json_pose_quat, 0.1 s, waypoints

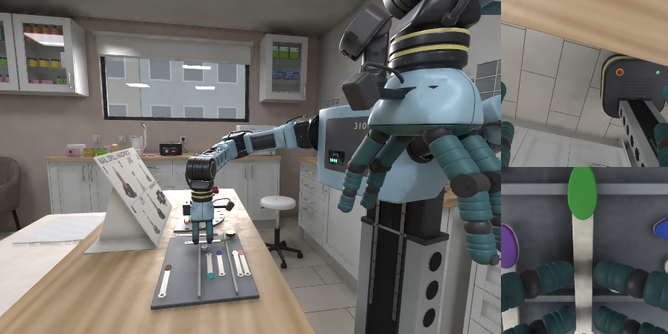R 455 -205 11, 0 0 -100, 24 97 0, 11, tips 19 -14 109, 19 14 109, -19 14 109, -19 -14 109. L 392 350 256, 0 0 -100, 0 -100 0, 112, tips 19 66 131, 19 -66 131, -19 -66 131, -19 66 131. Base. Camera 640 509 336, -42 -90 -13, -91 42 1
{"right": {"position": [0.455, -0.205, 0.011], "rotation": [0.000, -0.122, -0.993, 0.001], "gripper": 0.011, "thumb": [0.019, -0.014, 0.109], "index": [0.019, 0.014, 0.109], "middle": [-0.019, 0.014, 0.109], "ring": [-0.019, -0.014, 0.109]}, "left": {"position": [0.392, 0.350, 0.256], "rotation": [0.001, 1.000, 0.001, -0.001], "gripper": 0.112, "thumb": [0.019, 0.066, 0.131], "index": [0.019, -0.066, 0.131], "middle": [-0.019, -0.066, 0.131], "ring": [-0.019, 0.066, 0.131]}, "base": [0.000, 0.000, 0.000]}

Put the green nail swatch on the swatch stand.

{"right": {"position": [0.455, -0.205, 0.010], "rotation": [-0.001, -0.122, -0.993, 0.001]}, "base": [0.000, 0.001, 0.001]}
